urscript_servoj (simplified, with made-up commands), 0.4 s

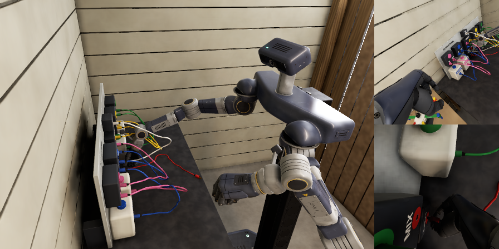R joints 35 71 -97 33 88 -49 118, 695 -335 53, 56 55 -62, -15 -67 -73, 2, tips 14 35 124, 16 59 125, 7 45 63, -10 42 56, -22 42 51. L joints 82 76 -38 100 103 -95 -5, 405 343 442, 12 -25 -96, -88 43 -22, 12, tips 15 -28 124, 16 -66 125, 6 -44 75, -10 -40 66, -21 -39 59. Torso joints 660. Base. Camera 659 848 1014, -22 -83 -51, -97 25 2
right: servoj([0.6054, 1.2306, -1.6952, 0.5737, 1.5329, -0.8581, 2.0673])
right: rq_move(250)
right: set_thumb([0.014, 0.035, 0.124])
right: set_index([0.016, 0.059, 0.125])
right: set_middle([0.007, 0.045, 0.063])
right: set_ring([-0.010, 0.042, 0.056])
right: set_little([-0.022, 0.042, 0.051])
left: servoj([1.4231, 1.3323, -0.6682, 1.7388, 1.7951, -1.6650, -0.0903])
left: rq_move(222)
left: set_thumb([0.015, -0.028, 0.124])
left: set_index([0.016, -0.066, 0.125])
left: set_middle([0.006, -0.044, 0.075])
left: set_ring([-0.010, -0.040, 0.066])
left: set_little([-0.021, -0.039, 0.059])
set_torso([0.660])
set_base([0.000, 0.000, 0.0000])

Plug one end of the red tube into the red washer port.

right: servoj([0.5672, 1.2273, -1.6748, 0.5111, 1.5508, -0.8586, 2.0323])
right: rq_move(255)
right: set_thumb([0.023, 0.063, 0.112])
right: set_index([0.022, 0.031, 0.112])
right: set_ring([-0.010, 0.043, 0.056])
right: set_little([-0.021, 0.041, 0.051])
left: servoj([1.4188, 1.3331, -0.6715, 1.7349, 1.7916, -1.6628, -0.0913])
left: set_index([0.015, -0.066, 0.125])
set_base([0.000, 0.000, 0.0001])
